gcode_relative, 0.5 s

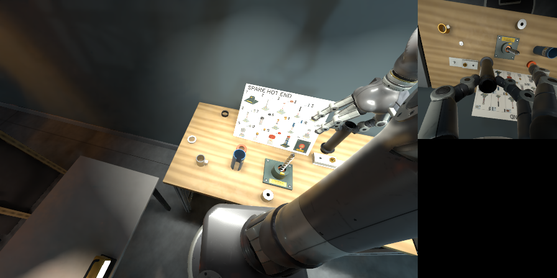R 411 -288 1160, 1 0 -100, 13 99 0, 28, tips 0 -27 175, 30 95 176, 0 25 178, -30 99 175. Base. Head 4 55. Camera 13 161 1606, 58 4 -82, 7 -100 0

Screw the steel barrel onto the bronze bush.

G91 G1 X-14.2 Y74.8 Z18.9 A0.0 B0.1 C22.6 S13.8
